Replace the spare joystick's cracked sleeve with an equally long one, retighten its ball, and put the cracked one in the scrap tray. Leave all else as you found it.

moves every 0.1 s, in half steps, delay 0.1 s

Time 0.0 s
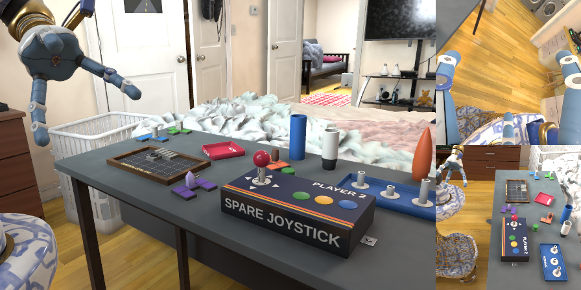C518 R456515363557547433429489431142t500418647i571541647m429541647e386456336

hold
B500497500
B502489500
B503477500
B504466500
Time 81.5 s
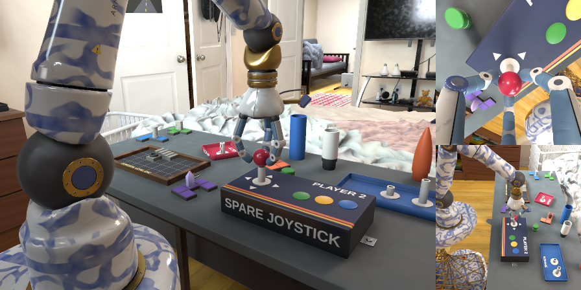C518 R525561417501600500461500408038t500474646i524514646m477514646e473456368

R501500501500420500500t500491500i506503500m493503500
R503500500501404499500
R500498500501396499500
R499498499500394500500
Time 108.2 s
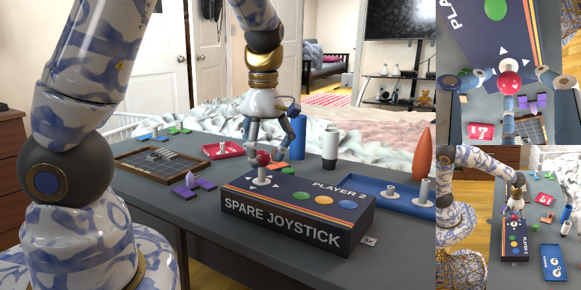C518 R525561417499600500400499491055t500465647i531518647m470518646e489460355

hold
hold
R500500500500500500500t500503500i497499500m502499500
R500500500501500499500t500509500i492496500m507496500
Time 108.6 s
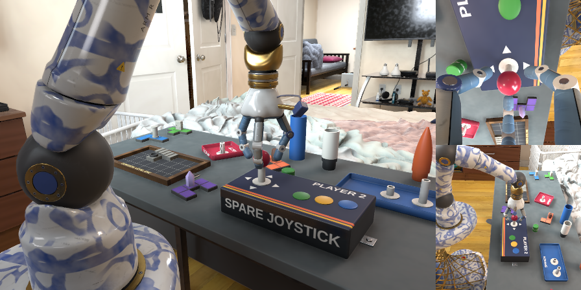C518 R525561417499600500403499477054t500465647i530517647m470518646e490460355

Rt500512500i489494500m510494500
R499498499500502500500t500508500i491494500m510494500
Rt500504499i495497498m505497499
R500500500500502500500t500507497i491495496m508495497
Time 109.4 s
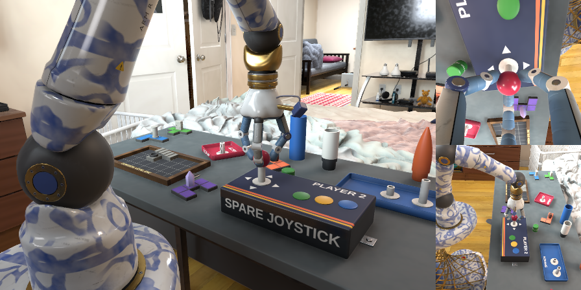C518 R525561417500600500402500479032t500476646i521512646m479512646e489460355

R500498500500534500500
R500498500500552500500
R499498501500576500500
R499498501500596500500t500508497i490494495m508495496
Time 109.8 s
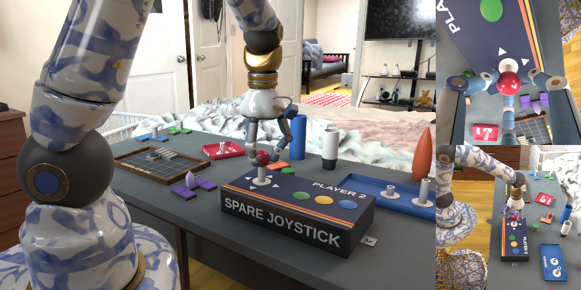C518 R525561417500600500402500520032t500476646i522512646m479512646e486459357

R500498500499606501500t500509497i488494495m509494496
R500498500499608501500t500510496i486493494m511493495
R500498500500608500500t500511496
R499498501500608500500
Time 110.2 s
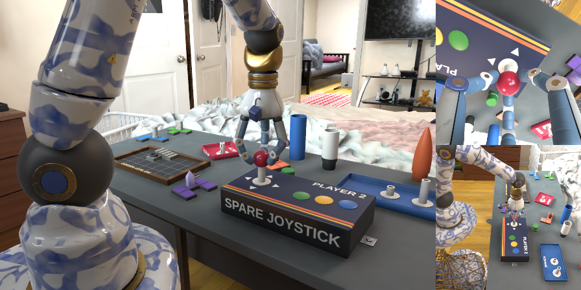C518 R525561417500600500447500585032t500476646i521512646m480512646e482458360

R499498501499610501500
R500498500499610501500e495498506
R500498500500608500500
R500498500500608500500
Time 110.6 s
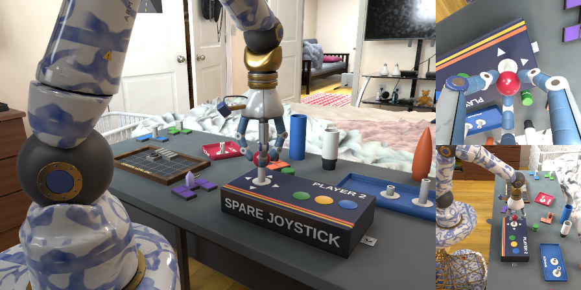C518 R525561417500600500516500599032t500476646i521512646m479511646e481457361

R499498501499608501500
R499498501499608501500
R499498501500608500500
R499498501500606500500
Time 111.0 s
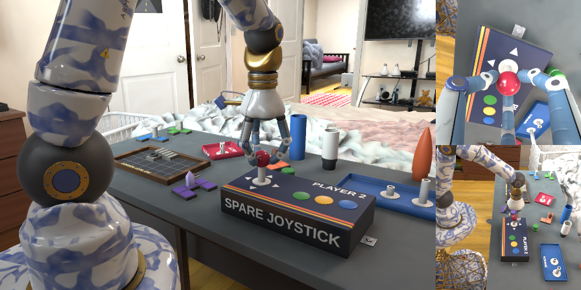C518 R525561417500600500583500556032t500476646i521512646m479512646e479457364

R499498501500594500500
R500498503500580500500i487493494m511491494
R500498503500568500500i486496494m510488494
R500498500501558501500i485499495m509485494
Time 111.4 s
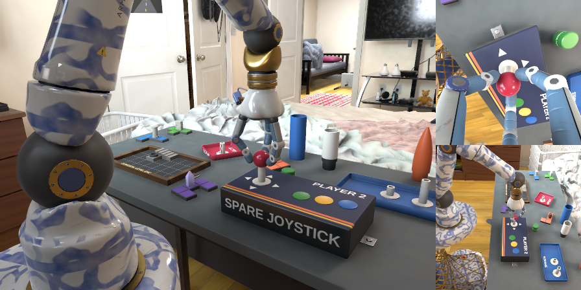C518 R525561417500600500599500487031t500477646i521506645m482518646e477457365

R501498499501550501500i485502495m507482494
R499498499500544500500i485505496m506480494
R499498499500538500500m505479494
R497500497499530501500
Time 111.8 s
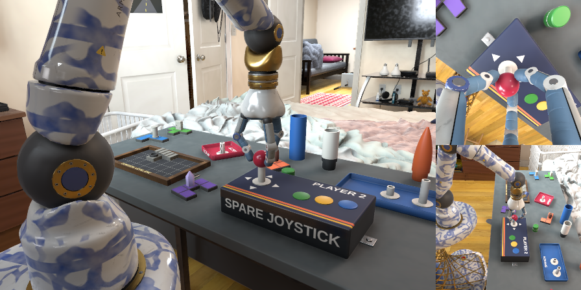C518 R525561417500600501589500455031t500476646i519510645m482517646e476457366

R497498497499518501500
hold
hold
Rt500514494i483498493m509477491
R497500500500502500500t500523488i473492485m519472482
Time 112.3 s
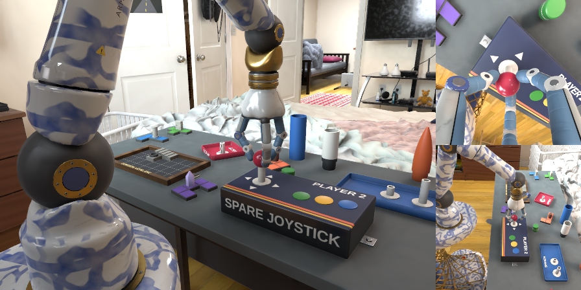C518 R525561417500600500586500449031t500476646i520510646m481516646e476457366

R497500500500510500500t500526486i469490481m524470478
R497498500500516500500m524469478
R497498500500522500500t500526486
R497498500500524500500i469492482m523468477
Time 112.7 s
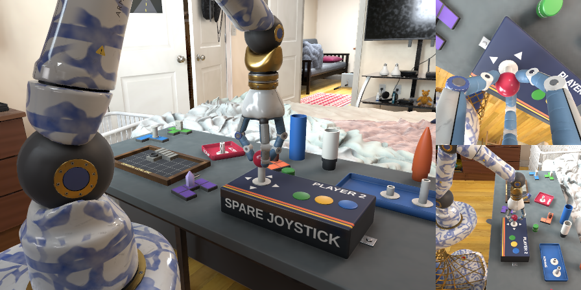C518 R525562417500600500581500441030t500477646i520508645m482516645e476457366

R497498500500524500500i468494482m522467477
R499498501500520500500
R499498501500514500500
Rt501527485i467497483m520465478
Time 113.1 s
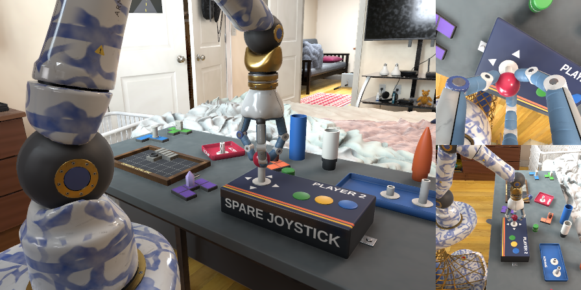C518 R525562417500600501573500431030t500477646i520507645m482516645e476457367

hold
Rt501527485i468499483m519464477
Rt501521490i475496488m517471484
Rt500507497i492499497m507492496
Rt500499500i501500500m500500501
Rt500499500i501501500m499500500
R499498499t500498500i501501500m498499500
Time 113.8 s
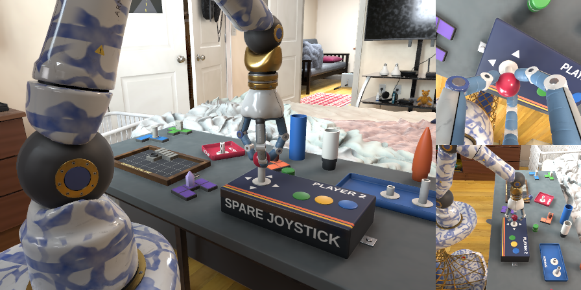C518 R525561417500600500572500430033t500476646i522507645m482519646e476456367

Rt500498500i501501500m498499500
R499498499t500494500i504505500m494500500
R500488500t500488500i510511500m487503500
R500474500t500486500i514513500m485504500
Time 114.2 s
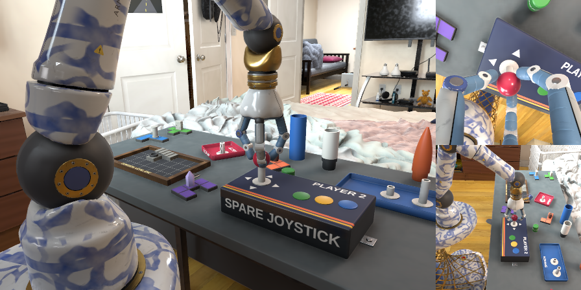C518 R525561417500600500572500430038t500473646i525509646m479518646e475456366

R500456500503496497500t500489501i510509501m489503501
R499440499505492494500m494501501
R499440499509486487500
R499448499515480481500t500499500
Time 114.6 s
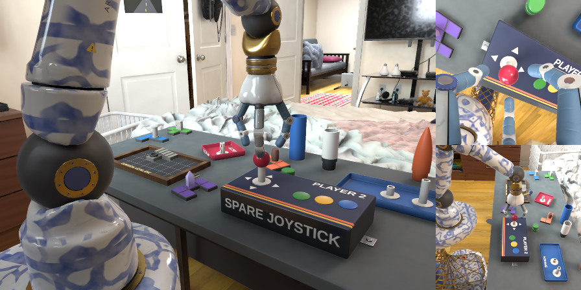C518 R525550417504600504574500433067t500459647i537521646m465522647e468454361

R497454497515476478500
R498456496515476478500
R499460499515476475500
R499462499513478477500
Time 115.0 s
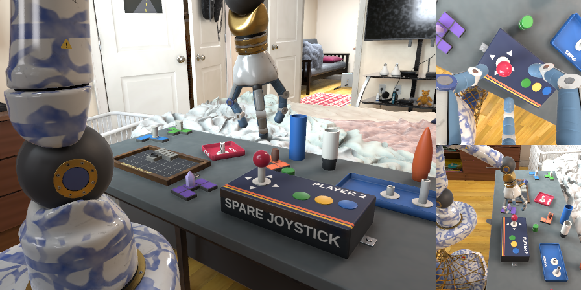C518 R525540417518597517585494447068t500458647i537521647m464521647e455452353

R499468499509484481500
R501478499508488486500
R500490500
R500496500
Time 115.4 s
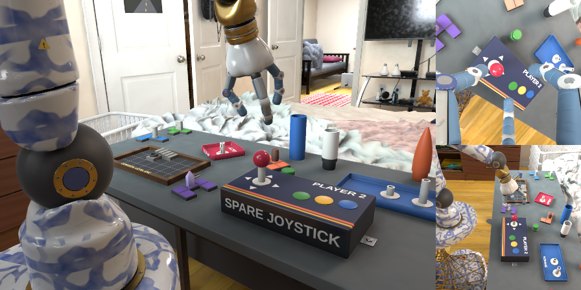C518 R525534417528593526589486456068t500458647i537521647m464521647e449452349

hold
hold
hold
hold
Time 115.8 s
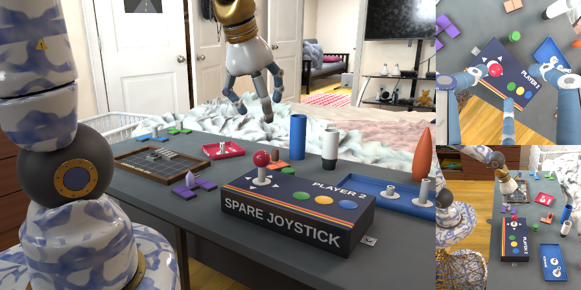C518 R525534417528592527589486456068t500458647i537521647m464521647e449452348

hold
hold
hold
hold
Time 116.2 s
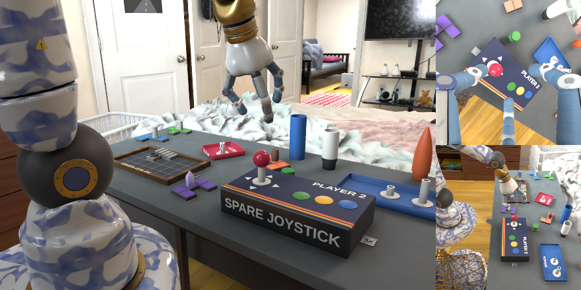C518 R525534417528592526589486456068t500458647i537521647m464521647e449452348

hold
hold
hold
hold
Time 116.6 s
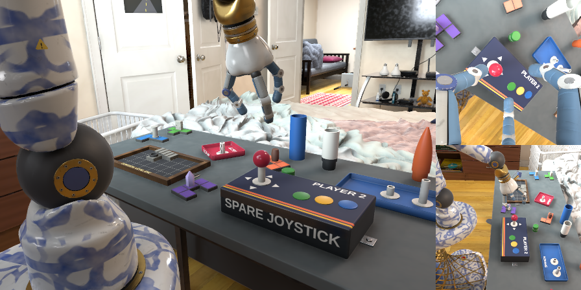C518 R525534417528592526589486456068t500458647i537521647m464521647e449452348

done
